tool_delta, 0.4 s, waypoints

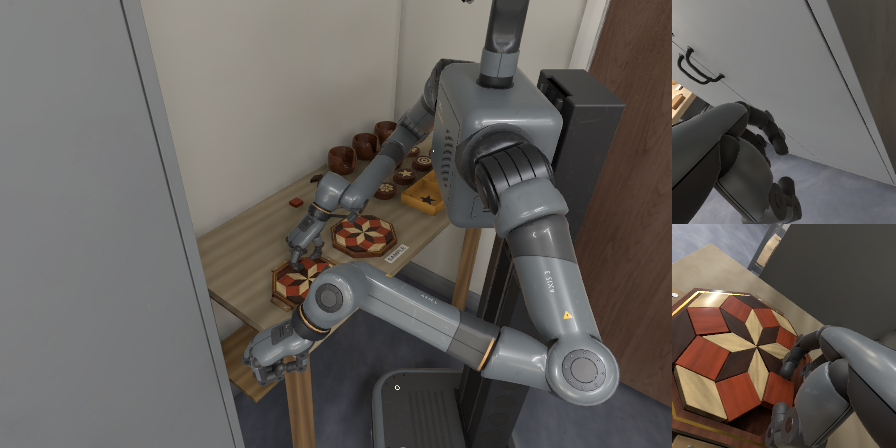R -90 850 973, -3 100 1, -78 -2 -63, 16, tips 17 24 108, 26 67 109, 6 45 64, -14 43 57. L -107 697 510, 0 100 -1, 99 1 16, 13, tips 17 -26 108, 26 -67 109, 6 -44 74, -13 -40 67. Base. Camera 868, -1 59 80, 100 1 0

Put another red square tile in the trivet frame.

R500500500500500500505t500497500i500503500m500500500r500499500 L500500500500500500501t500500500i500500500m500500500r500500500 B500500500
